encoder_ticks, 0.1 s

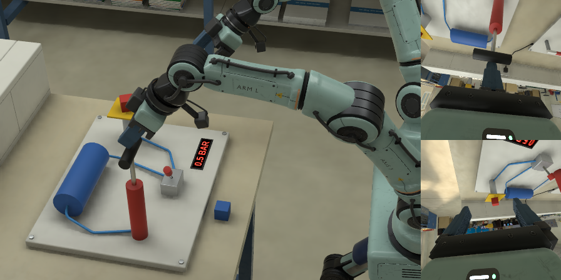R joints 30 11 52 96 -34 33 3, 482 -112 215, 63 30 -72, -43 90 0, 94. L joints -6 16 -1 60 -20 61 -1, 523 281 287, 58 0 -82, 0 100 0, 0. Torso joints 273. Camera 123 1263 1144, 18 -75 -64, -98 -22 -1
2385,2177,2635,3145,1659,2425,2087,94,1985,2231,2036,2728,1822,2742,2039,0,273

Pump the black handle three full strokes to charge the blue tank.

2385,2177,2635,3145,1659,2425,2087,94,1990,2224,2034,2764,1823,2710,2042,0,273
